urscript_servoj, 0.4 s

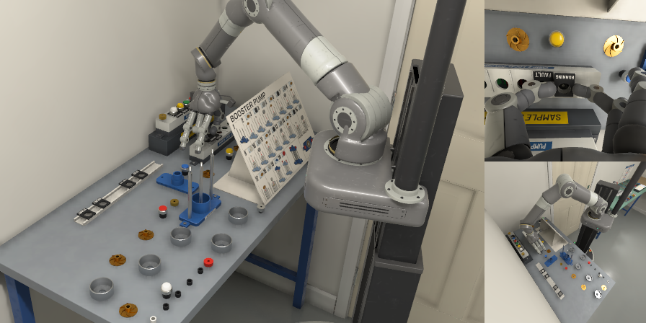R joints 34 55 -8 84 -5 57 -133, 522 -382 930, -8 8 -99, 33 94 5, 26, tips 0 -27 158, 30 110 167, 0 22 161, -30 111 168. Torso joints 892. Base. Camera 139 1292 1903, 13 -84 -53, -98 -19 6
servoj([0.5975, 0.9550, -0.1455, 1.4603, -0.0914, 0.9918, -2.3148])
rq_move(212)
set_thumb([0.000, -0.027, 0.158])
set_index([0.030, 0.110, 0.167])
set_middle([0.000, 0.022, 0.161])
set_ring([-0.030, 0.111, 0.168])
set_torso([0.892])
set_base([0.000, 0.000, 0.0000])

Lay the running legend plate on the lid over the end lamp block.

servoj([0.5998, 0.9695, -0.1427, 1.4548, -0.0876, 0.9800, -2.3112])
rq_move(237)
set_thumb([0.000, -0.025, 0.157])
set_middle([0.000, 0.018, 0.160])
set_ring([-0.030, 0.110, 0.168])
set_base([0.000, 0.000, -0.0002])
